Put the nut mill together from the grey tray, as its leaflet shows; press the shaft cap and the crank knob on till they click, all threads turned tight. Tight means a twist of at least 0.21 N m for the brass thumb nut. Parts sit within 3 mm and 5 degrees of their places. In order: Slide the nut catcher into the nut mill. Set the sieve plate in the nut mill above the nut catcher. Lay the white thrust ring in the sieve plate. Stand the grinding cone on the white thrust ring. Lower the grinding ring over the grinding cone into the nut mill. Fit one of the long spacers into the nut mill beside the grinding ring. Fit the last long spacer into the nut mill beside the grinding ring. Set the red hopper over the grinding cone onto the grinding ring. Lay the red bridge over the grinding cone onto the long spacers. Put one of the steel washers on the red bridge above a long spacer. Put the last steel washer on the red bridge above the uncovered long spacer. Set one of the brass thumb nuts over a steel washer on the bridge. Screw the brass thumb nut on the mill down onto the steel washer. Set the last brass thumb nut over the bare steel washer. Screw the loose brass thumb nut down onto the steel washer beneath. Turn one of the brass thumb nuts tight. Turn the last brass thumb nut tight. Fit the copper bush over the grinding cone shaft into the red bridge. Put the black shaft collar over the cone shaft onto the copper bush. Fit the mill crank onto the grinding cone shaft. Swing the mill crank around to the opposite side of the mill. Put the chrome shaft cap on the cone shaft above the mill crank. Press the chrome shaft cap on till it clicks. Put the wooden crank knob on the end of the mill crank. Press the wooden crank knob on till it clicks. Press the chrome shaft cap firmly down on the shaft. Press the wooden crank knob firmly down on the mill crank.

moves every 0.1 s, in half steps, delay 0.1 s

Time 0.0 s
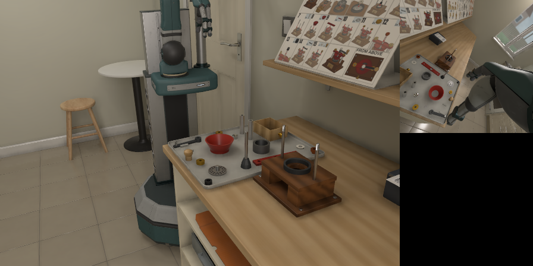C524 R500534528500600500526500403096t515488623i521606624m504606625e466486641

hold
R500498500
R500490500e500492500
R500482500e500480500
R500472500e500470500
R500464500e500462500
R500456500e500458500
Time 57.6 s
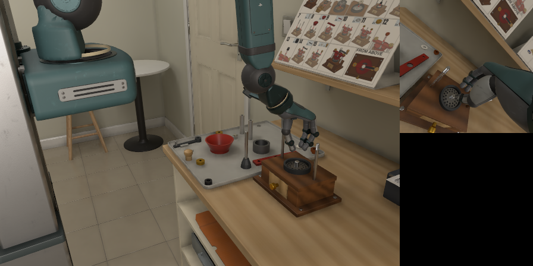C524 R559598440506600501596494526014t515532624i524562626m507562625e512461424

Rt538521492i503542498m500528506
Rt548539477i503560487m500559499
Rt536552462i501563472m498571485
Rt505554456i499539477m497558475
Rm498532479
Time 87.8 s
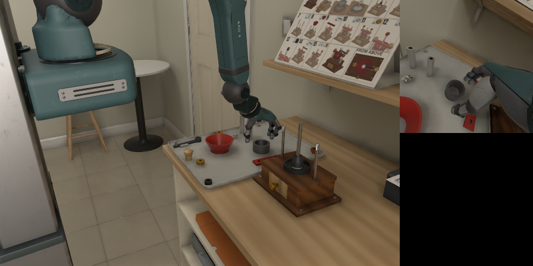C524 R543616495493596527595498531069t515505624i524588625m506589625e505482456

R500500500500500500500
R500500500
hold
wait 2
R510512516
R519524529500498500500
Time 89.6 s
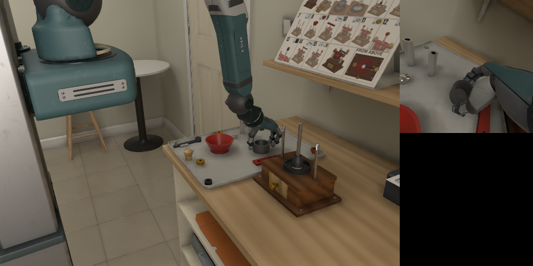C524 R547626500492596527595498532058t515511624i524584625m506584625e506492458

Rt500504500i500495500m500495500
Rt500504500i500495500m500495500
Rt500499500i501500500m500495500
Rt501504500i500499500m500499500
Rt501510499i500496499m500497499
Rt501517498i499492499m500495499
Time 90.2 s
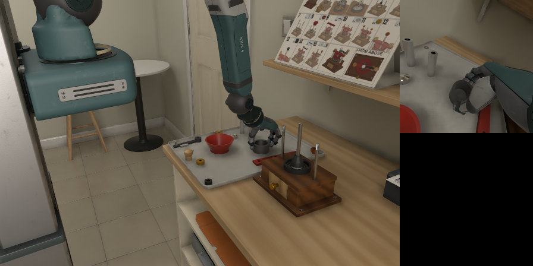C524 R547626500492596527595498532053t515512624i524580625m506580625e506492458

Rm500494498
Rt501517498i499491500m500492499
Ri499491499
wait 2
R503468497
R506436487500502500500
R517418464500508500500
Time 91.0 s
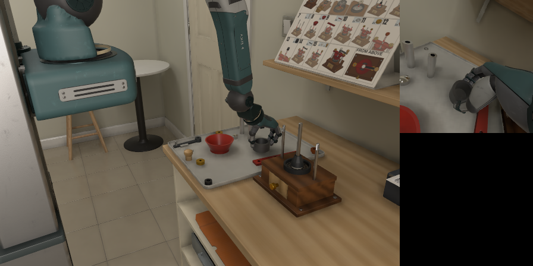C524 R548618498493596527595498531050t515514624i524579625m506579625e506486457

R525418438500514500500
R534422422500516500500
R535426420500518500500
R535430420500518500500
R537428417500518500500
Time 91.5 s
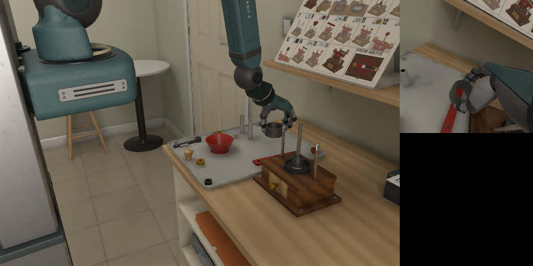C524 R555600480497596528598498518050t515514624i524579625m506579625e507467444

R537428417500518500500
R536428415500518500500
R536430415498518501500
R536430415498518501500
R533430414500520500500
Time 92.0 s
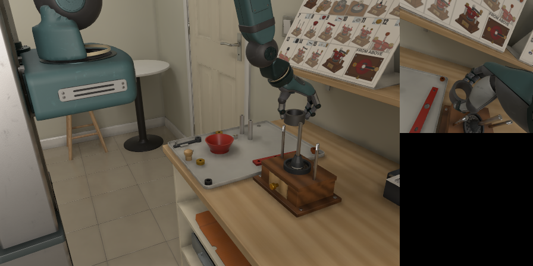C524 R565580457502596528600498500050t515514624i524579625m506579625e504451429

R522436412500520500500
R490462417500516500500
R460494427500512500500
R457536451
R473568478498502501500
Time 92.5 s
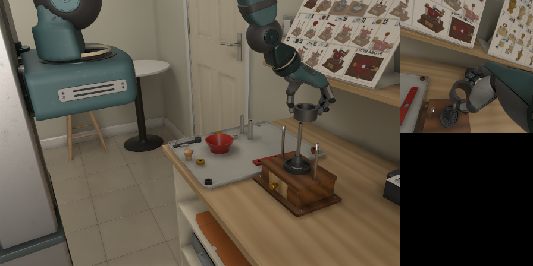C524 R561576441505596528599498488050t515514624i524579625m506579625e501444419

R489588493
R497592497500500500500
R499586498
R499578498
R500560500
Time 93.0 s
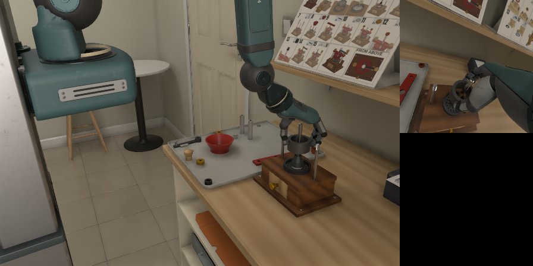C524 R560599440505596527599498488050t515514624i524579625m506579625e514463422

R499540498
R499518498
hold
R500498500
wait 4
R500504500
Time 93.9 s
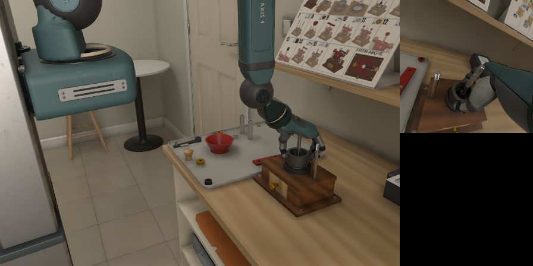C524 R559605440505596527599498488050t515514624i524579625m506579625e516468422

R499508498
R499510498
R500510500
R500506500
hold
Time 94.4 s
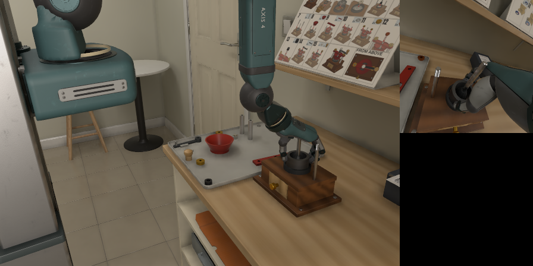C524 R560607440505596527599498488050t515514624i524579625m506579625e517471422

hold
R500502500
R500504500
R500504500
hold
hold
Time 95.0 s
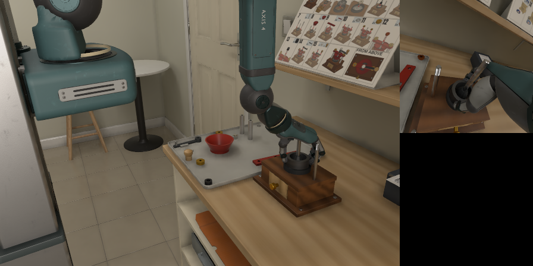C524 R560608440505596527599498488050t515514624i524580625m506579625e518471423

Rt500513499i500494500m500494499
Rt500504500i500498500m500498500
Rt500499500i500501500m500501500
Rt500497500i500503500m500503500
Rt500495500i500505500m500505500
Rt500493500i500507500m500507500
Rt500495500i500504500m500505500
Rt500498500
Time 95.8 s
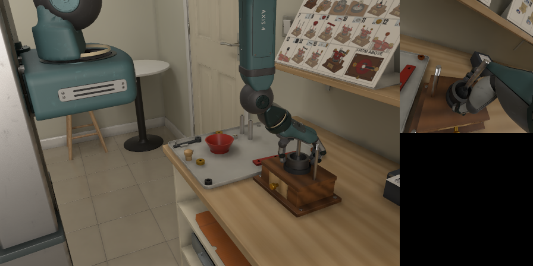C524 R560608440505596527599498488065t515507624i524587626m506586626e518471423

hold
hold
R500466500
R500430500
R498402501
R497394503t501506500i500494500m500494500
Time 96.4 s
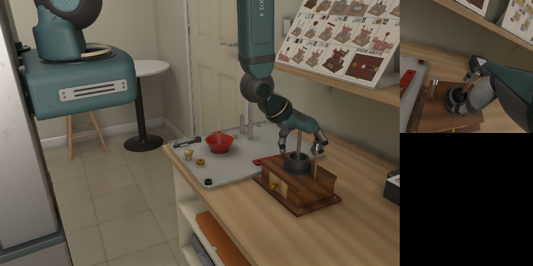C524 R559596439505596527599498488065t515507624i524587626m506587626e512460421

R497402520498494501500t501512500i500488500m500488500
R494424542496486499500t500512500i500488500m500488500
R487466572493474498500t500511500i500488500m500487500
R483504595491466499500t500510500i500494500m500494500
R481526608491464499500t500502500i500494500m500494500
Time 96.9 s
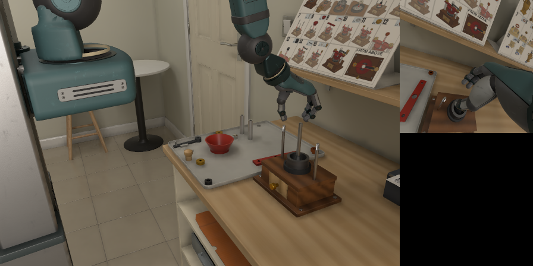C524 R557582455501597523600497508032t515523625i524571626m506571626e502448426

R478530612490462497500t500503500
R478528612490462495500t500501499m500497499
R477528614490462497500t500508498i499496499m500496498
R477528616492464496500t500502500i499500500m501500500
R477528616492464494500i500501500
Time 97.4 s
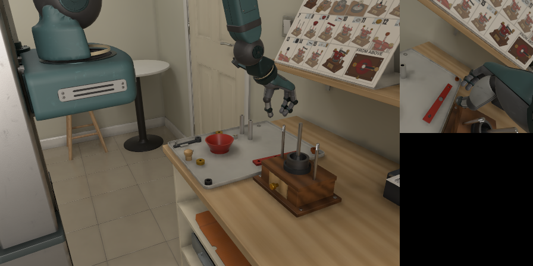C524 R551590483499599513591496541024t515527624i523567625m507567625e501456442

R475528615492464494500m500502501
R475528615492466494500
R474530613492468494500
R475532610494468494500
R478534599494472494500
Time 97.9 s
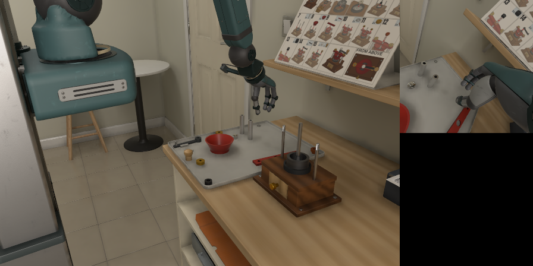C524 R546597509500600506576496564027t515526624i524568625m506568625e497467457

R481536583496476495500
R488534555497484497500
R493530528499492498500
R495518510
R497506503
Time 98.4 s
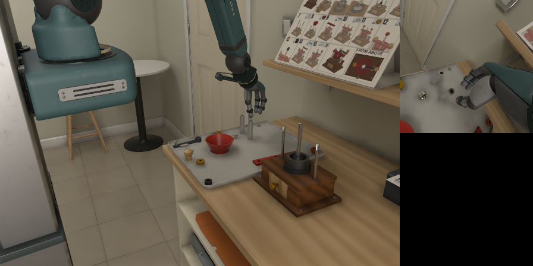C524 R543605522503600503568496574027t515526624i524568625m506568625e495477464

hold
hold
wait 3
R492514507500498500500
R484528514500496500500
R486536514500496500500
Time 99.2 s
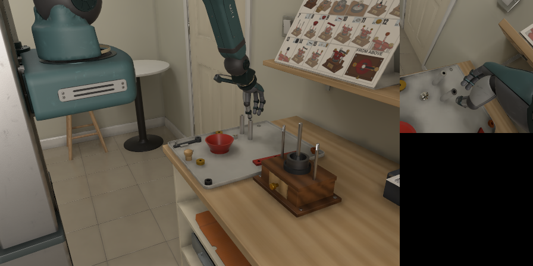C524 R541609524503600503566496575027t515526624i524568625m506568625e495479466

R492534507
R496528501
R498520501
hold
R500504500
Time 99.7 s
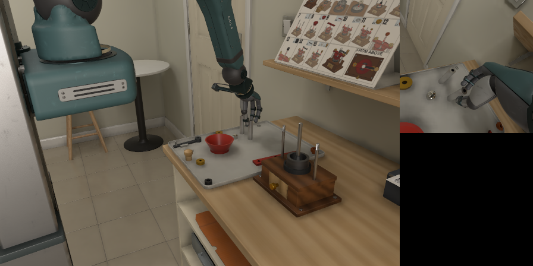C524 R541614524503600503566496575027t515526624i524568625m506568625e495485467

hold
Rt500505500i500495500m500495500
hold
Rt500505500i500495500m500495500
Rt500504500i500494500m500494500
Rt500504500i500495500m500495500
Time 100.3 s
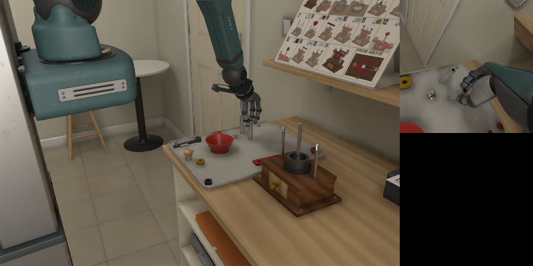C524 R541614524503600503566496575014t515532624i524561626m506561626e495485467

Rt500504500i500494500m500494500
Rt500502500i500494500m500494500
Rt500502499i499498499m500499499
Rt500507498i499498499m500498498
Rt501512496i499497498m500497497
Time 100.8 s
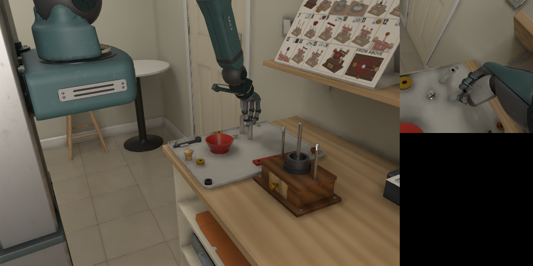C524 R541614524503600503566496575010t515533624i524558626m506558625e495485467

Ri499496498
Rt501511497i499494498m500495498
hold
hold
R500468500
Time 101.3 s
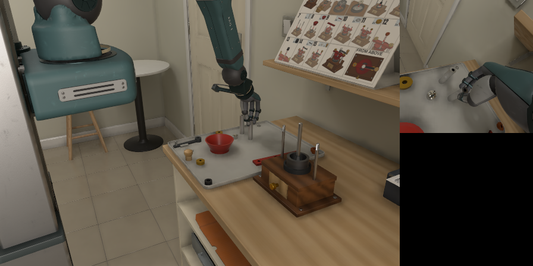C524 R541614524503600503566496575009t515534624i524558625m507558625e495485467

R502436493
R513428464500506500500
R526438429500512500500
R536450411500516500500
R540458403500518500500
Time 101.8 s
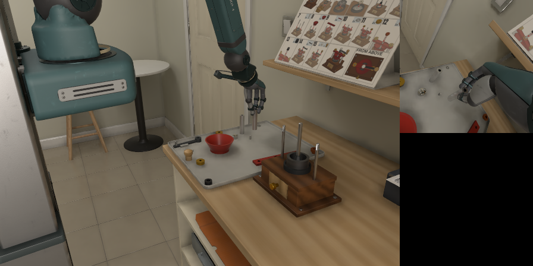C524 R545599513503600503571495570009t515534624i524558625m507558625e496469459

R539462401498520501500
R539460401498520501500
R539460401498520501500
R539462399500520500500
R541462399500520500500
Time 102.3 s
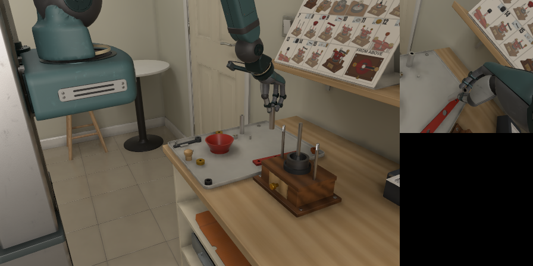C524 R556588485504600503584495555009t515534624i524558625m507558625e500458445

R541462399498520501500
R541462399498522501500
R541460399500522500500
R541460399500522500500
R539462399498522501500
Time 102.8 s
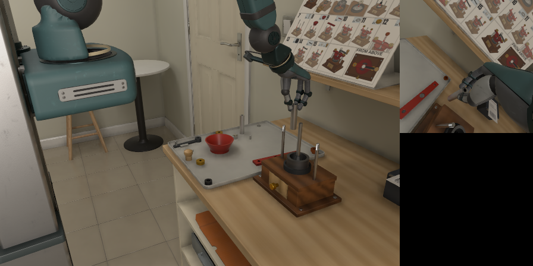C524 R566577460504600502593496537009t515534624i524558625m507558625e501449431

R539462399498522501500
R539462399500522500500
R529466396500522500500
R518472394499520498500
R493486407498518501500
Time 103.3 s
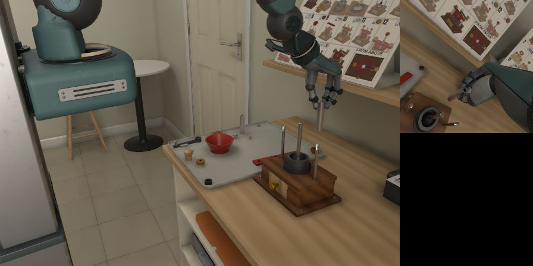C524 R573569437504600501598495520009t515534624i524558625m507558625e499442417

R472500425498514501500
R466508451500508500500
R470512470500504500500
R485508486
hold
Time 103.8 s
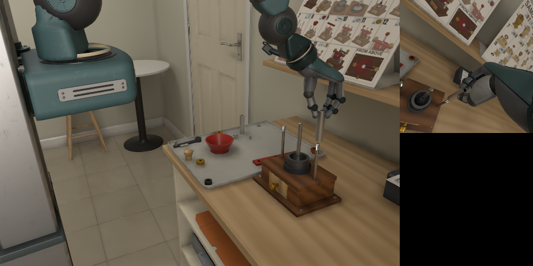C524 R566571425504600501599496513009t515534624i524558625m507558625e498440412

R499500498500500500500
Rt502510497
hold
hold
hold
R501504502
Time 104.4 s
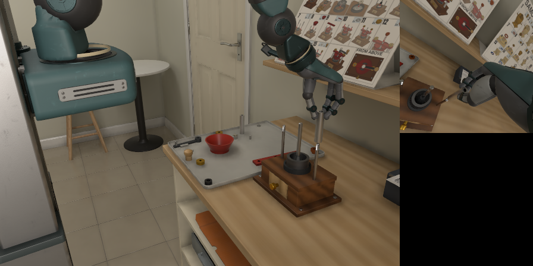C524 R566571425504600501599496513009t516534624i524558626m507558625e498440412

R501510502
R501512502
R501512502
hold
R500502500
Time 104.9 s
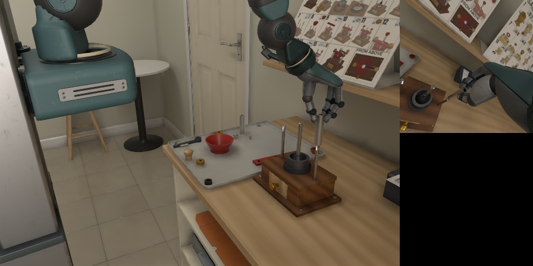C524 R566573425504600501599496513009t516534624i524558626m507558625e499442412

hold
hold
R500510500
R500522500
R499528498
R499532498
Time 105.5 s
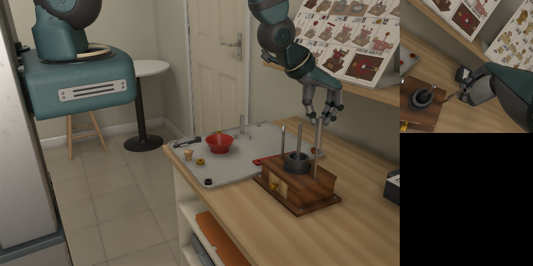C524 R566577425504600501599496513009t516534624i524558626m507558625e502444413

R500540500
R500552500
R500558500
R500558500
R500552500
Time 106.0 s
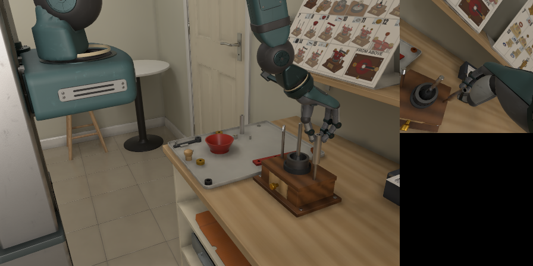C524 R566589425504600501599496513009t516534624i524558626m507558625e510454414

R500544500
R500532500
R500520500
hold
hold
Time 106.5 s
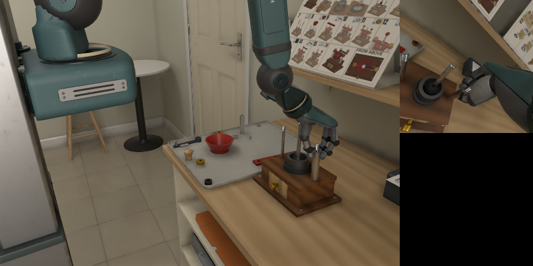C524 R566598425504600501599496513009t516534624i524558626m507558625e514461414

R500500500
hold
Rt501508498i499495499m499497499
Rt500503500i500498500m500499500
Rt500499500i500501500m500501500
Rt500497500i500503500m501503500
Rt500495499i500505499m500505499
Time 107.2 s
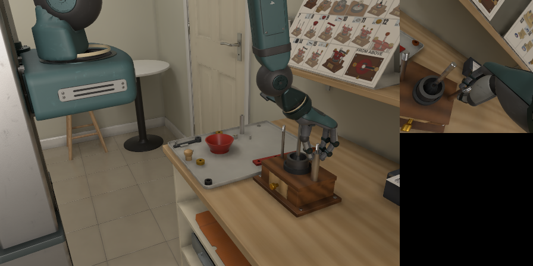C524 R566598425504600501599496513012t516532625i525560626m507559626e514461414

Rt500493499i500508499m500508499
Rt500496500i499506500m500506500
Rt500499500i499503500
Rm500500501
hold
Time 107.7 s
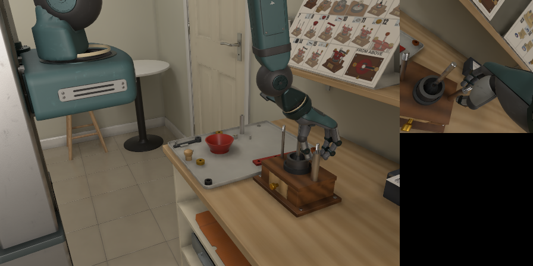C524 R566598425504600501599496513023t515528624i524566625m507566626e514461414

hold
R500468500
R505436502
R526424514500498500500
R547434532500494500500t500498500i500502500m500502499
R542460566500488500500
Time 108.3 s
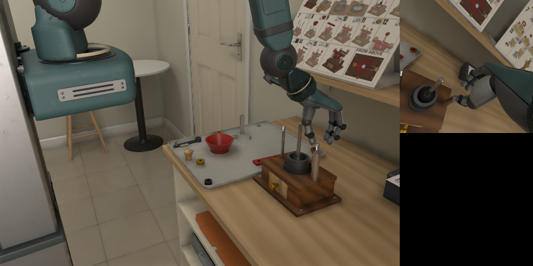C524 R571584428504600501599495515024t516528624i524567625m507566625e508452415

R516488594500480500500m500502500
R487506606500478500500
R470514608500476500500
R463518606500476500500
R459520608500476500500
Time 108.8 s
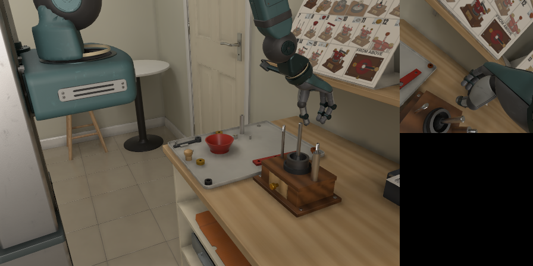C524 R569585453504600501594496534027t515526624i524568625m507568625e506453428

R459520608502478499500
R458518610502478499500
R459518608500478500500
R459518608500478500500
R458520608500478500500
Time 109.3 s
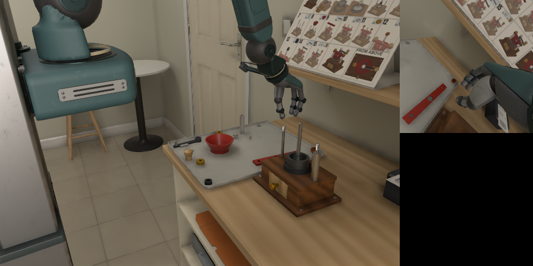C524 R559590481504600502585496552027t515526624i524568625m507568625e503458442

R458518608500478500500
R458518608500480500500
R459518608502480499500
R458520608502480499500
R459520606500480500500
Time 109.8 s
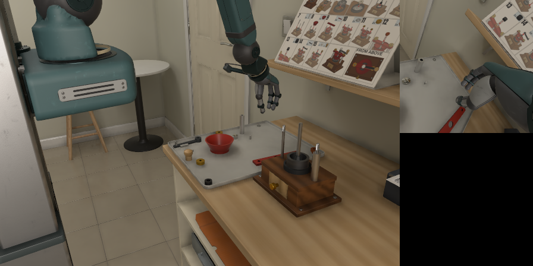C524 R548595511503600503572496569027t515526624i524568625m507568625e497466456

R459518606500482500500
R460520603502482499500
R462526592502484499500
R468530577500488500500
R479530550500492500500
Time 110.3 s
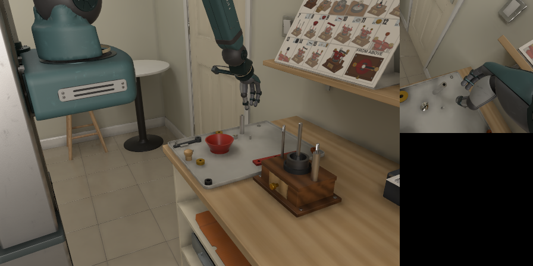C524 R539601533503600503563496578027t515526624i524568625m507568625e492477468

R488526526
R493516511
R497506503502500499500
hold
hold
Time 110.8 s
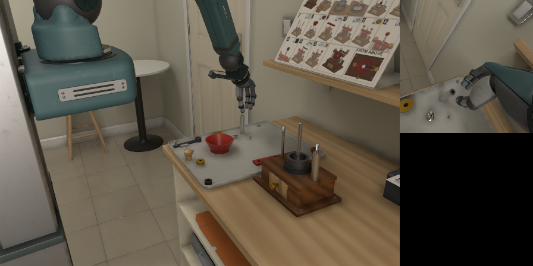C524 R538605536503600503561496579027t515526624i524568625m507568625e491481470

hold
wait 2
R492514507500498500500
R481528513500496500500
R482534510
R489532506500498500500
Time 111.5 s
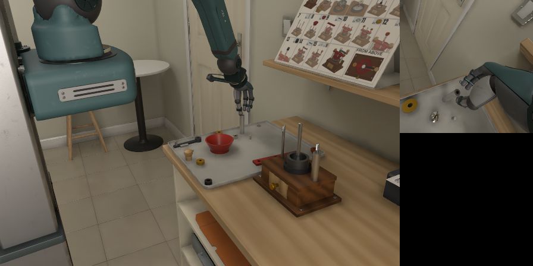C524 R535610538503600503560496580027t515526624i524568625m507568625e490485471

R496526501
R498520501
R500512500
hold
hold
